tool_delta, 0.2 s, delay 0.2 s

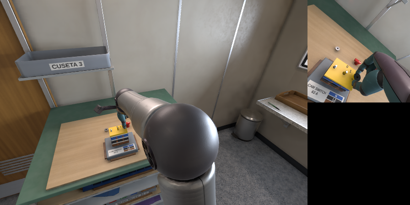R -146 484 545, 2 100 0, -34 1 94, 7, tips 15 31 124, 16 61 125, 7 45 63, -10 42 56, -22 42 51. Base. Camera 625, 0 55 84, 100 0 0

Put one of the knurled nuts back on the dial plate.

R500500508500499500493t501513496i502488496m500500500r500500500l501500501 B500500500
